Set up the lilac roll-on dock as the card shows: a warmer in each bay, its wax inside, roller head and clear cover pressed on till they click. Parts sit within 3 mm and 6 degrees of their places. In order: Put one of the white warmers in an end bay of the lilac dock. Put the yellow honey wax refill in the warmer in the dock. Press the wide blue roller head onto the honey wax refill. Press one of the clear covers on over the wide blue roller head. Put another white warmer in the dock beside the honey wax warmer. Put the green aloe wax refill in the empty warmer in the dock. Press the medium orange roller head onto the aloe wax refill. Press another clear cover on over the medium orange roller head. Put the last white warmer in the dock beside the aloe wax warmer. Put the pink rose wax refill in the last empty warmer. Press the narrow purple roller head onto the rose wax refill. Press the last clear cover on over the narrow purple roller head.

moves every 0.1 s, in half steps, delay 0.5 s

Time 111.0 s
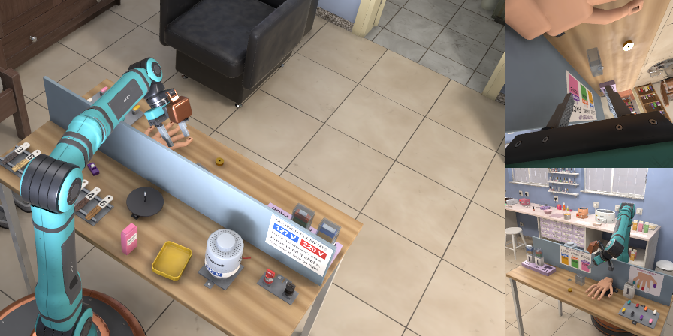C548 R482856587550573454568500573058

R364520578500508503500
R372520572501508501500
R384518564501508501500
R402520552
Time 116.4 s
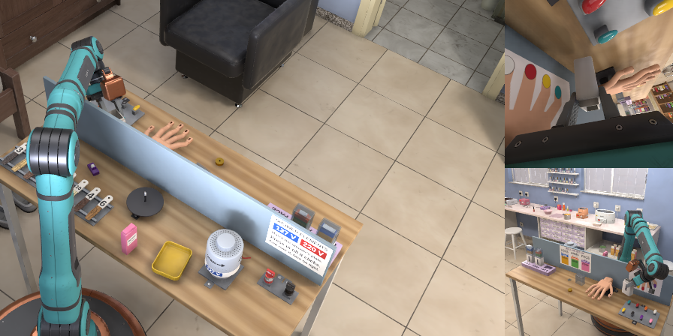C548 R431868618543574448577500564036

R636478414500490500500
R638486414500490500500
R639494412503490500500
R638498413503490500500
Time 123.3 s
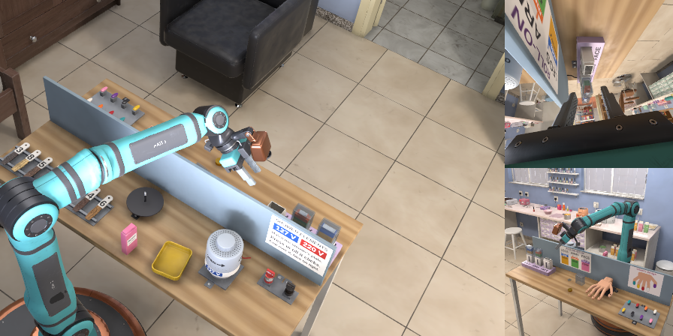C548 R541842543565574483524501597044

R356534432501448504500
R358536430501448504500
R355538431501450504500
R356542429498450504500
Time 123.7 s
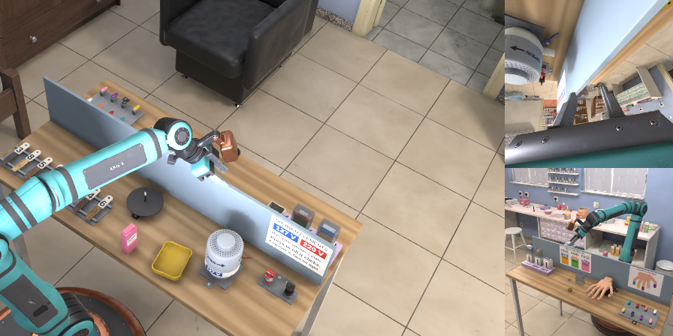C548 R518838535567574507489501599044

R360544431498450504500
R371544435499454502500
R381542442499458502500
R397542452499464502500
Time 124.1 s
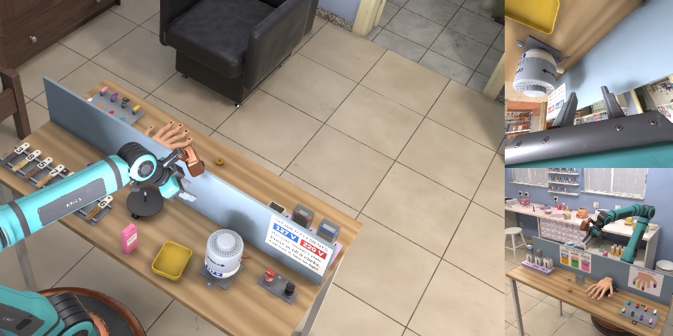C548 R494844524561575527459500591044

R411544460497468503500
R437546474497474503500
R461546486498482501500
R483536495498490501500
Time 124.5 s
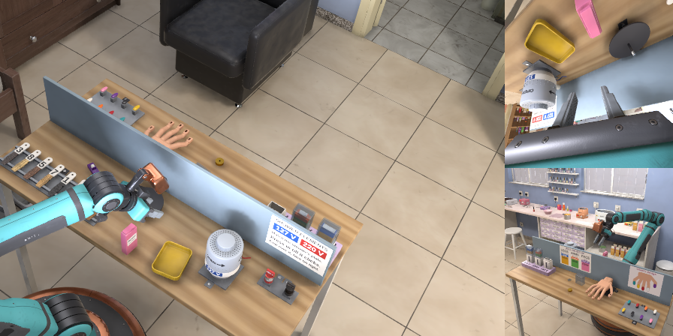C548 R471851512550576542435500576044

R496522498
hold
hold
hold
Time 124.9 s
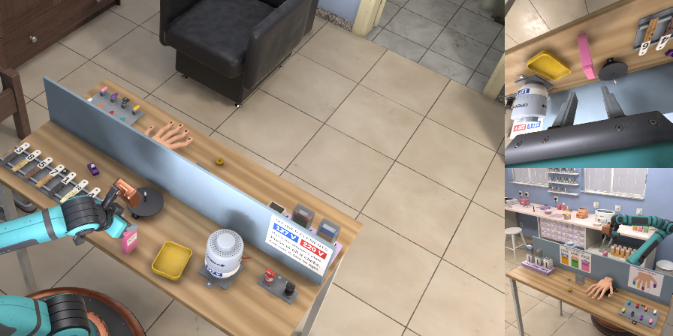C548 R454858505541576551422500562044

hold
hold
R504500499
R507500500
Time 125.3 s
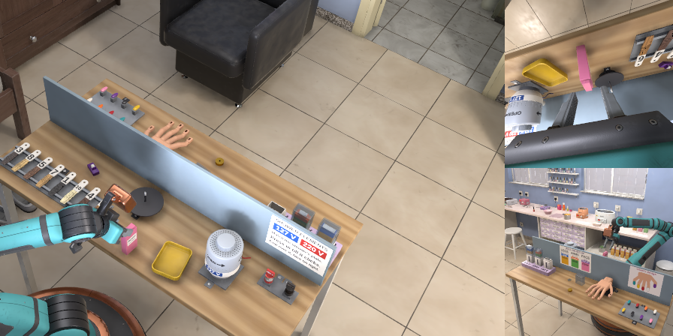C548 R452863505538576552419501559044

hold
hold
hold
R508516504
R513532511501498502500
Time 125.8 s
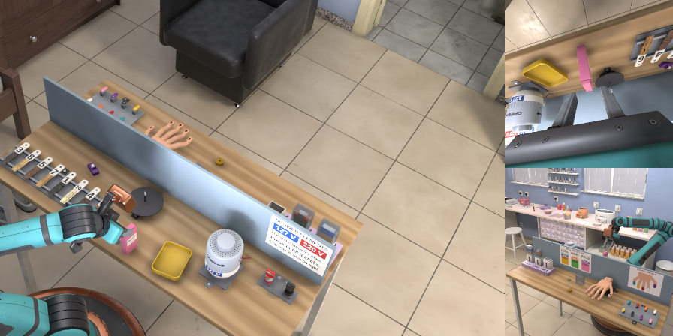C548 R452863505538576552419501559044

R516546515
R516548518
R513540515500500500500
R510530510
